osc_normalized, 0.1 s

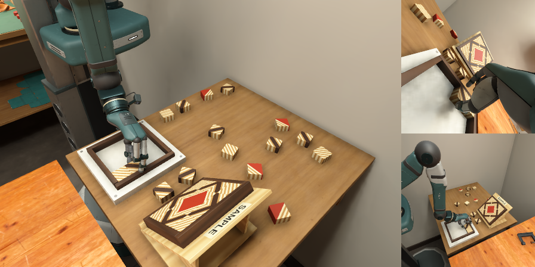R 463 -149 44, 24 -31 -92, 96 -7 27, 28, tips 15 16 125, 15 76 125, 7 43 74. Base. Camera 913 -381 575, -51 54 -67, 73 68 0

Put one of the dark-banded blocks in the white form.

[-0.016, 0.000, 0.006, 0.000, 0.000, 0.000, 0.45, 0.000, 0.000, 0.000, 0.000, 0.000, 0.000, 0.000, 0.000, 0.000, 0.000, 0.000, 0.000]
